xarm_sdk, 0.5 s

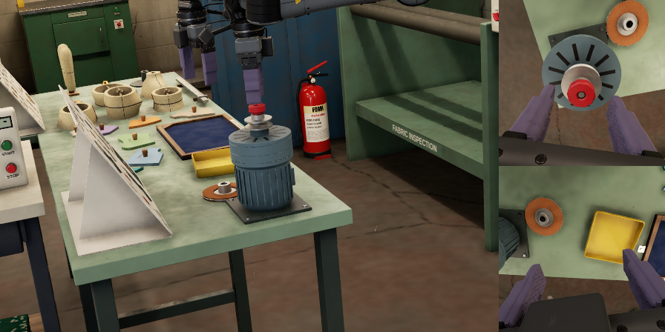R 261 -238 258, 0 0 -100, 0 -100 0, 94. L 261 1 250, 0 0 -100, -61 -79 0, 62. Base. Camera 1122 1438 644, -47 -82 -31, -84 53 -11
right.set_servo_cartesian([260.7, -238.3, 257.6, 180.0, 0.0, 0.0])
right.set_gripper_position(850)
left.set_servo_cartesian([260.8, 0.8, 250.1, -179.8, 0.0, -37.4])
left.set_gripper_position(561)
base.move(0.0, 0.0, 0.0)

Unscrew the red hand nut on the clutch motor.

right.set_servo_cartesian([260.7, -238.0, 257.5, 180.0, 0.0, 0.0])
left.set_servo_cartesian([261.3, 1.4, 228.1, -180.0, -0.1, -37.1])
left.set_gripper_position(434)
base.move(-0.1, -0.1, 0.0)
